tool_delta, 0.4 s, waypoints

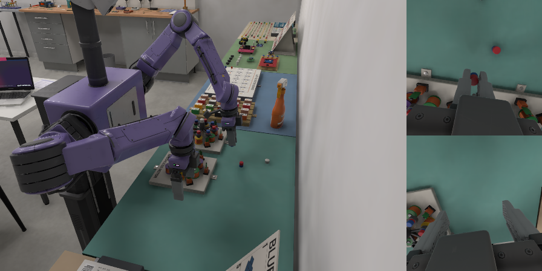R -62 586 665, 1 100 -1, -26 0 -96, 94. L 113 645 991, 14 99 -4, -27 0 -96, 15. Base. Camera 732, 0 53 85, 100 1 0

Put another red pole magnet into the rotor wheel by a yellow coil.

R500500500 L400555469500499500485 B500500500
